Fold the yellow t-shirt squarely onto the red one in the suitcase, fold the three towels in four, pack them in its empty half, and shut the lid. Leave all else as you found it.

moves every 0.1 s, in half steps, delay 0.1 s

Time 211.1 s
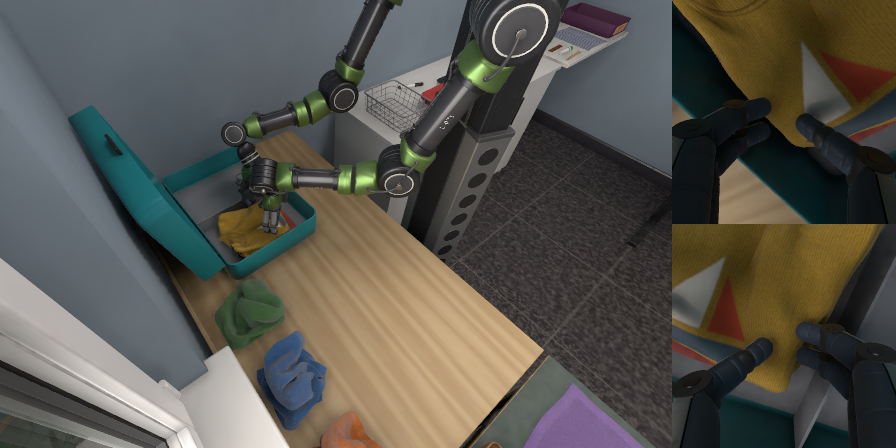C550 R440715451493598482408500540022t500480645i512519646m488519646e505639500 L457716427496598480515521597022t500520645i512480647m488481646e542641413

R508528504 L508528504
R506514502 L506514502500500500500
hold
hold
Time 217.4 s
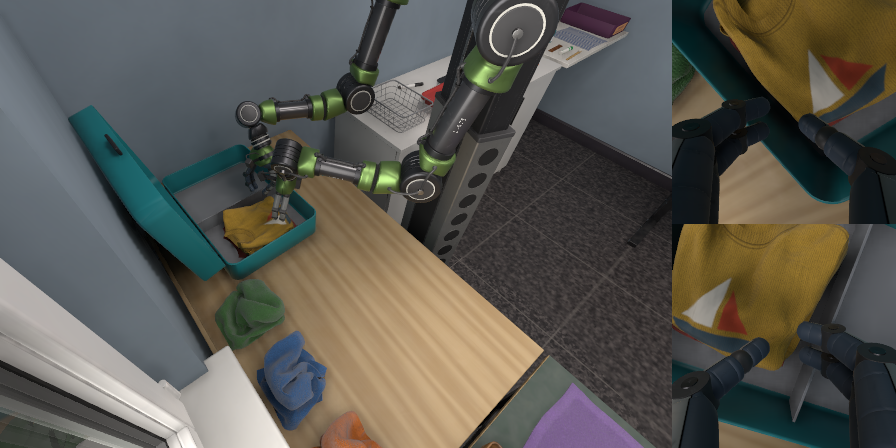C550 R443702457479594472409491540024t500479645i512519646m488520646e521645508 L463702430479595476513527595024t500521645i512480647m488481647e558646413

R518470507505498514500 L508466465494526504500
R523466509505498518500t500497500i500503500m500503500 L509462457492536504500t500503500i500497500m500497500
R526466506507496520500 L509464447490542507500
R528470506509496517500t500498500i500502500m500502500 L506470441490544505500t500502500i500498500m500498500
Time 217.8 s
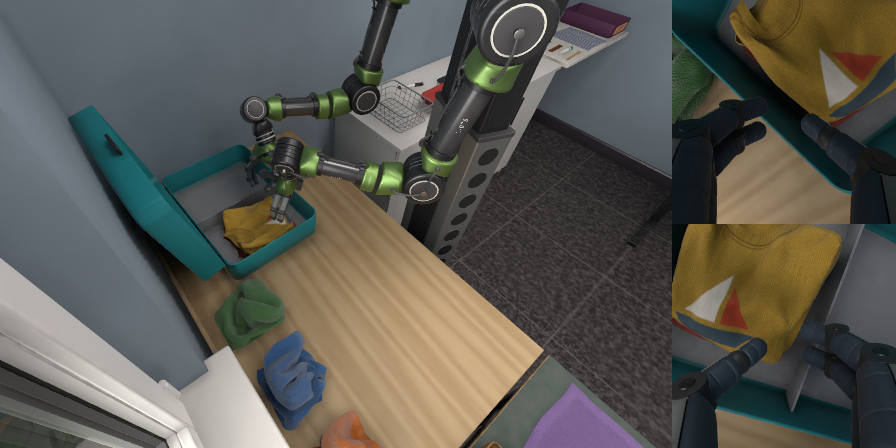C550 R446697458471592474410483539030t500476645i512522646m488523646e527646510 L464697424473593476528531591030t500524645i512477647m488477647e560646412

R530476504509494513500 L504480436490544503500
R532480502511494509500t500498500i500502500m500502500 L500488432488544501500t500502500i500498500m500498500
R534486502510494507500 L498496428486544501500t500501500
R536488500510494507500t500498500i500502500m500502500 L498500428486544501500t500502500i500498500m500498500
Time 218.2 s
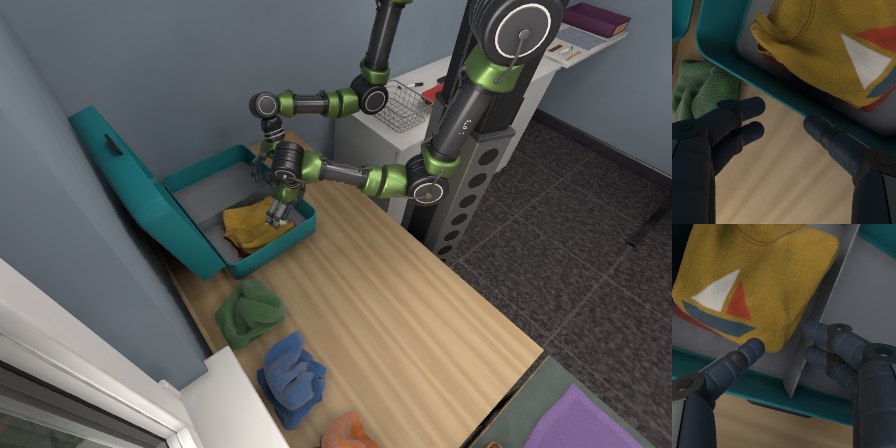C550 R450694458466591478410474535033t500474645i512524646m488525646e532647511 L464694414466592479548536580033t500526645i512476647m488476647e560646410

R536490500510494507500 L498504428486544501500
R538490500510494505500t500498500i500502500m500502500 L498504428486544499500t500502500i500498500m500498500
R536490498510494505500m500501500 L497504426486544499500
R536492500510494505500t500498500i500502500m500502500 L497504426486544499500i500498500m500498500
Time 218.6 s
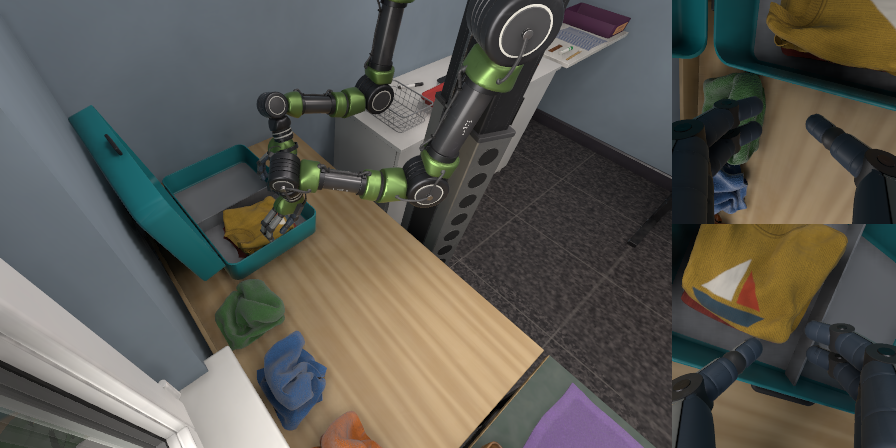C550 R456693458463591483410469530037t500472645i512526646m488527647e537647513 L463695402461590481566542563037t500528645i512474647m488474647e559646409

R534492498510492507500m500501500 L498504430486544501500t500501500
R534492500510492507500m500501500 L498504434486542501500t500501500
R532494500508494506500i500501500 L498504440488536501500
R526494500506496504500 L499502448490528501500
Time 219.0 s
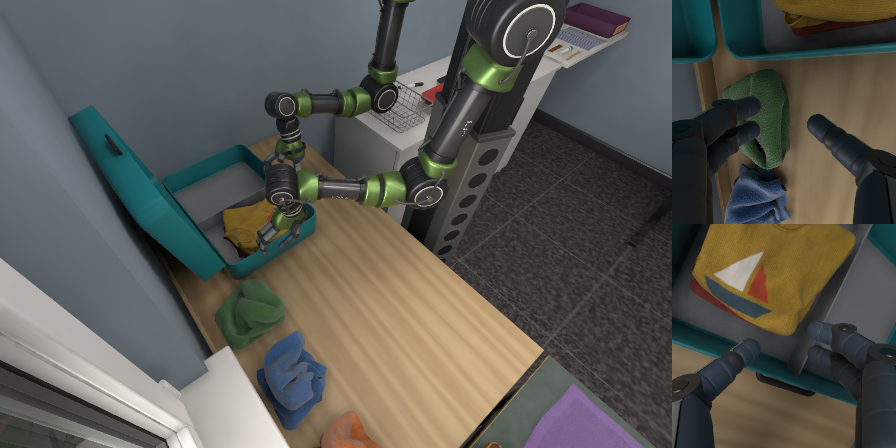C550 R461692458460591486410465525039t500471645i512528646m488527647e540647515 L462696391457589484578546543039t500529645i512472647m488472647e558646407

R518496499 L500502466494518500500
hold
hold
hold
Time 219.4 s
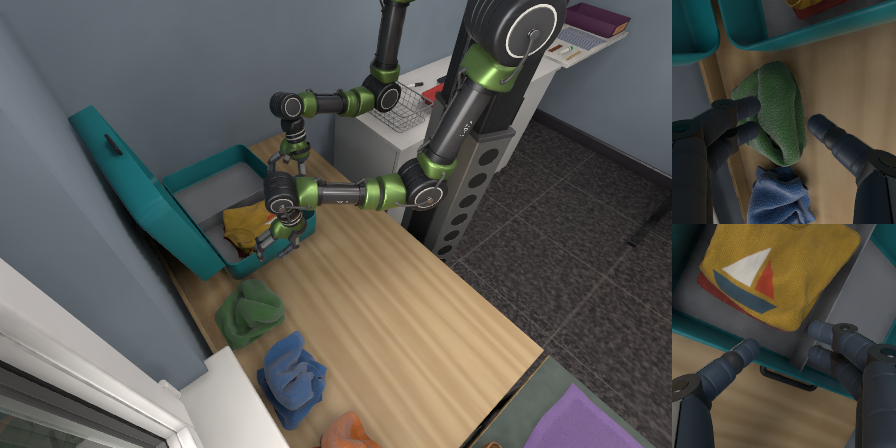C550 R463691458460591487410464524040t500471645i512528646m488528647e541647515 L462696387455588486581547535039t500529645i512472647m488472647e557645406

hold
B500500501
B499504509
B498511525
B497520544
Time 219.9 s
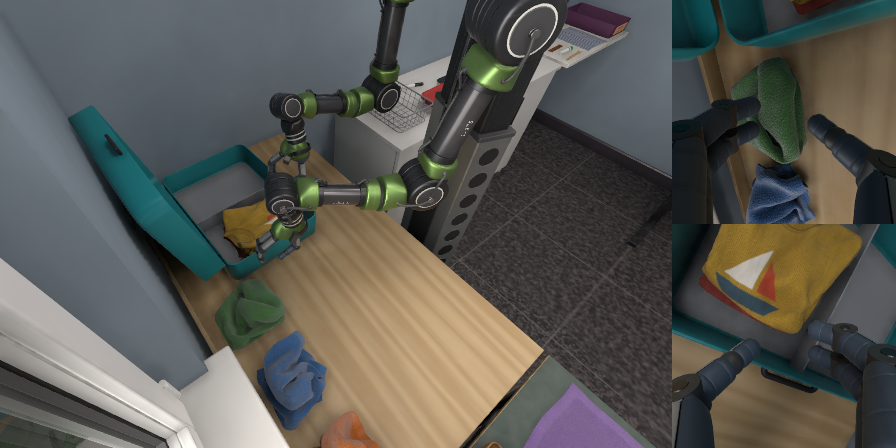C550 R464691454461591486409464521040t500471645i512528646m488528647e541647513 L465696383456588484580547538039t500529645i512472647m488472647e560645404

B495527558
B494531566
B494532569
B494530566
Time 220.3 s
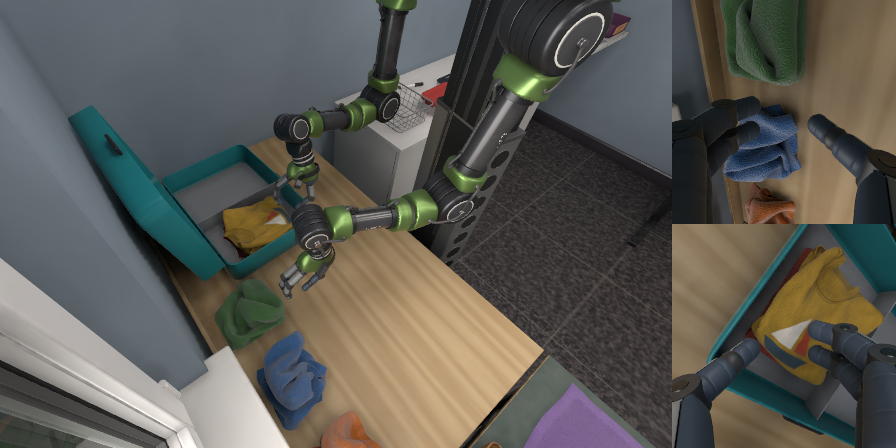C550 R475691423463591479407464505040t500471645i512528646m488528647e540647495 L488697353459588477572547551039t500529645i512472647m488472647e578645392

B495525557
B496518542
B498510524
hold
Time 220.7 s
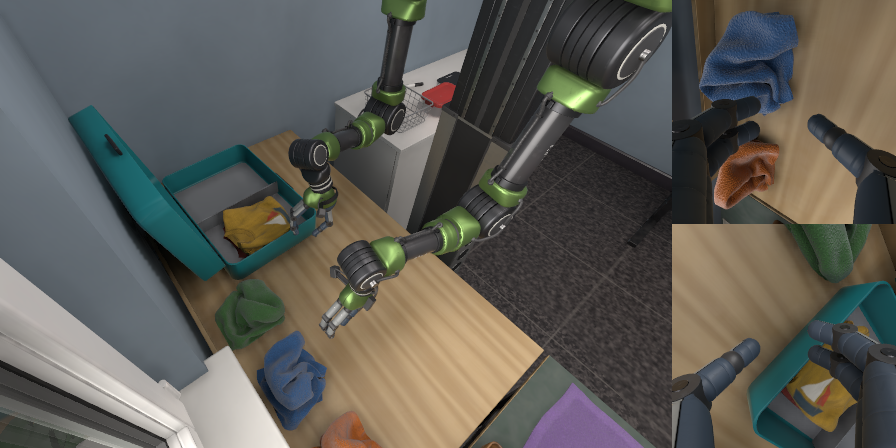C550 R486691403466591475407463493040t500471645i512528646m488528647e541647483 L509696336462588472565547560039t500529645i512472647m488472647e592645386

hold
hold
hold
hold
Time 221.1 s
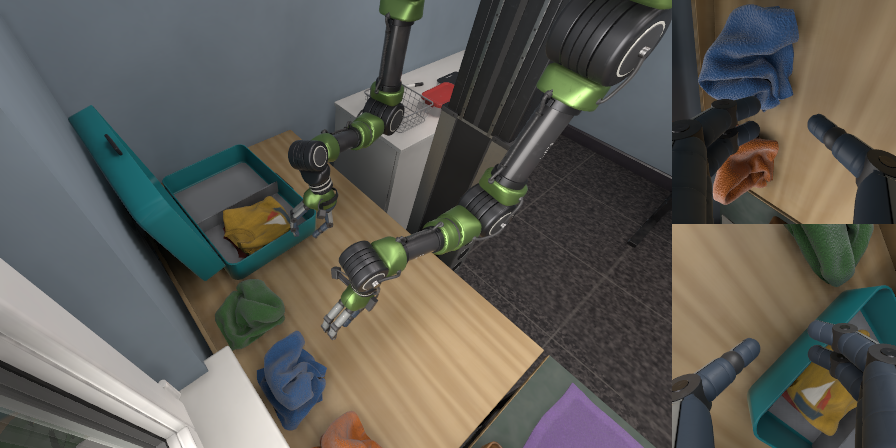C550 R485691404467591475407464493040t500471645i512528646m488528647e541647483 L507696336463588472565547560039t500529645i512472647m488472647e591645386

hold
hold
hold
hold
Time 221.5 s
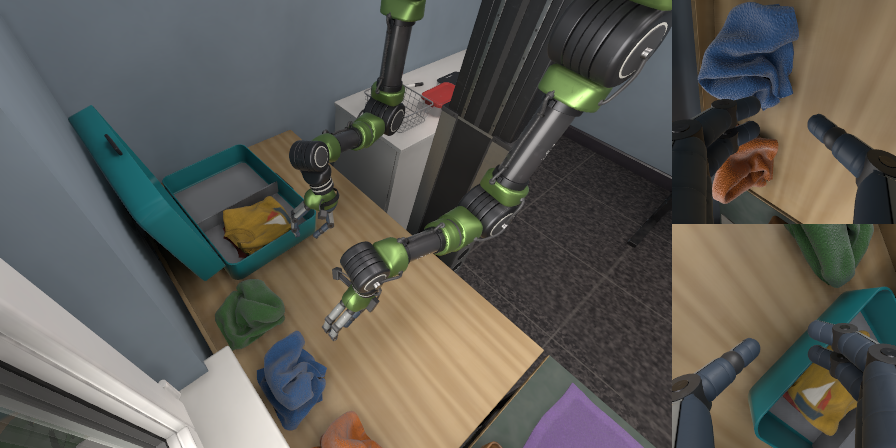C550 R486691403466591475407464493040t500471645i512528646m488528647e541647483 L508696336462588472565547560039t500529645i512472647m488472647e591645385

L497510495498504499500
L495524488496510499500i500501500m500501500
L493538479494520500500t500496499i500504499m500504499
L492546475492526500500t500497500m500504500
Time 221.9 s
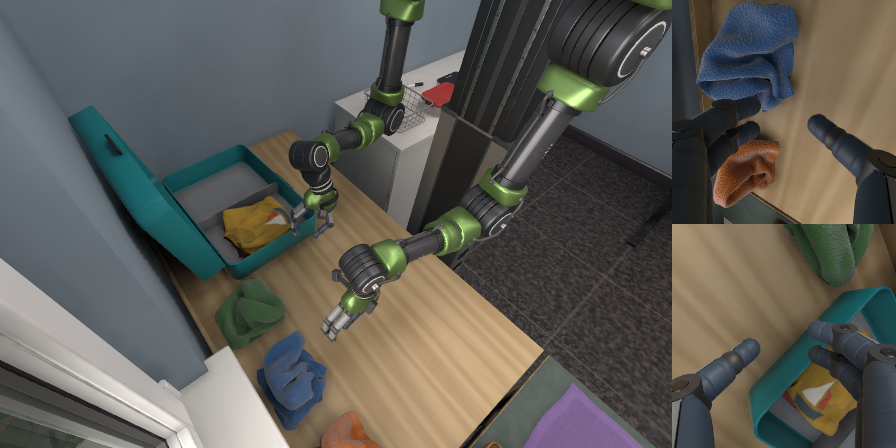C550 R485691403466591475407464493040t500471645i512528646m488528647e541647483 L507699334462588472568547556038t500528645i512473647m488473647e591645385

L492552471490530499500t500494499i500505499m500505499
L490556470488530499500t500487496i500510497m500510497
L488560470490528499500t500498500i500501500m500502500
L487560471492522500500t500493498i500506499m500506499
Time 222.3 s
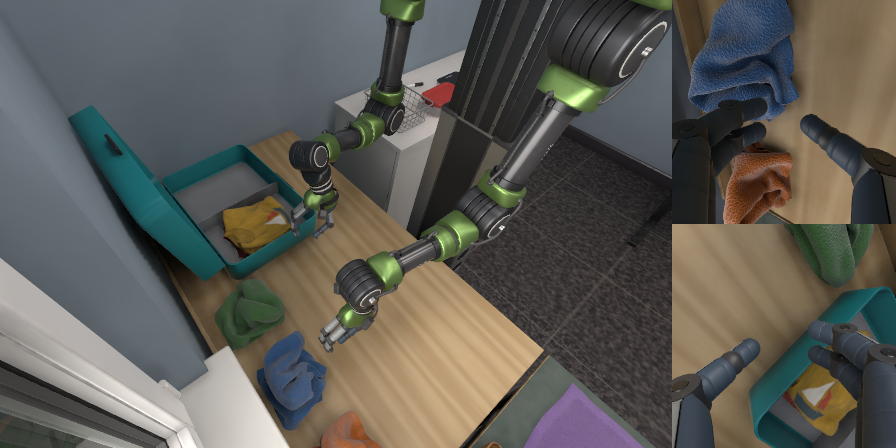C550 R485691403466591475407464493040t500471645i512528646m488528647e541647483 L505708330458587474576550542020t500519643i512481645m488481645e588645383

L487558473496514499500t500505503i500497502m500497502
L486556475t500498500i500502500m500501500
L489552480t500503502i500498501m500498501
L490544485
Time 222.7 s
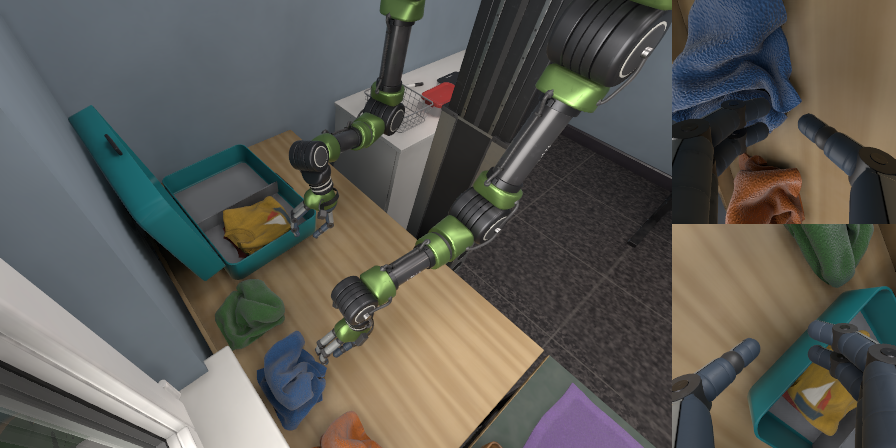C550 R485691403466591475407464493040t500471645i512528646m488528647e541647483 L503718325456587475579550537022t500520645i512480646m488480646e584643380

L494528492
hold
L500504500t500501500
hold
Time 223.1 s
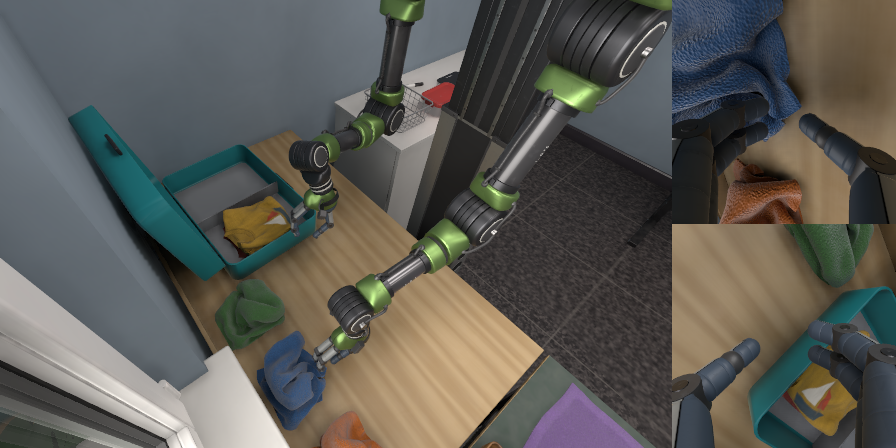C550 R485691403466591475407464493040t500471645i512528646m488528647e541647483 L502721324456587475579550537025t500522645i512479646m488480646e582642378

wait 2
L499504502
L498510501
L496520501
L496528501
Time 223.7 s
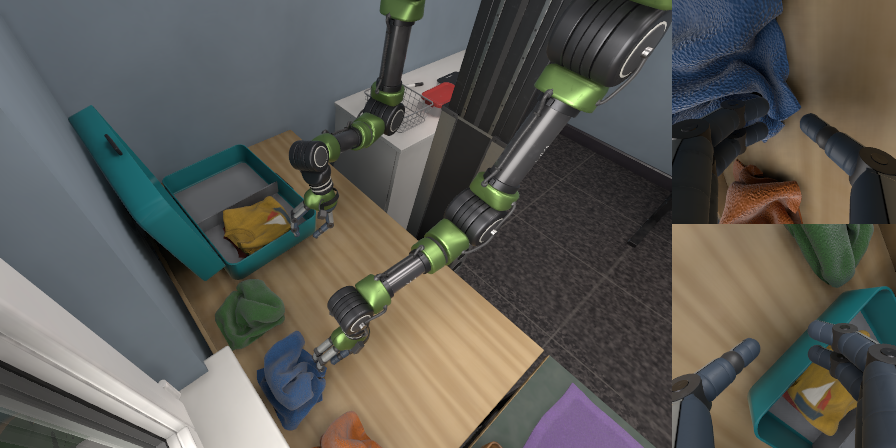C550 R485691403466591475407464493040t500471645i512528646m488528647e541647483 L502723324457587475579550537026t500522645i512479646m488480646e581642378

L496528501
L498524501
L496514501t500495498i500503499m500503499
L494508498t500497500i500503500m500503500
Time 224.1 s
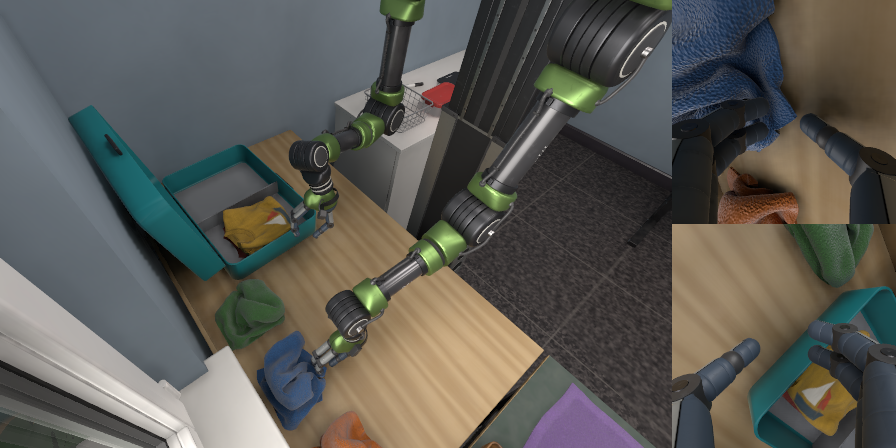C550 R485691403466591475407464493040t500471645i512528646m488528647e541647483 L501727324457587475579550537025t500522645i512479646m488480646e579641376

L492504498t500494498i500504499m500504499
L492502498t500486495i500511497m500511497
L494502498t500497501i500504501m500503501
L494502498t500492497i500507498m500507498
